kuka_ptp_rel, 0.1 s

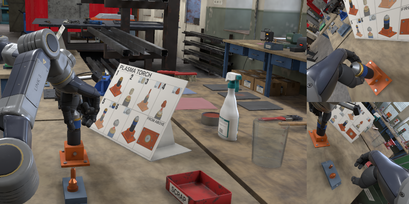R joints 60 69 -58 119 62 -94 29, 453 -218 219, 4 1 -100, 97 24 4, 31, tips 15 24 124, 24 70 125, 6 70 125, -10 40 66, -21 39 60. L joints 5 89 -92 70 57 -105 115, 568 59 133, 0 0 -100, -58 -81 -1, 38, tips 13 -19 124, 25 -73 126, 6 -72 126, -10 -42 56, -22 -42 51. Torso joints 614. Base. Camera 26 -1096 527, 58 78 -25, 81 -59 4

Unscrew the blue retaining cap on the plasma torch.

R: GRIP(30.7)
L: PTP_REL {A1 0.03, A2 -0.06, A3 0.04, A4 -0.01, A5 -0.01, A6 0.06, A7 0.04}
L: GRIP(44.7)
L: SET_thumb({thumb_x -0.1, thumb_y 2.9, thumb_z 0.0})
L: SET_index({index_x 0.1, index_y -2.3, index_z 0.0})
L: SET_middle({middle_x 0.0, middle_y -2.3, middle_z 0.1})
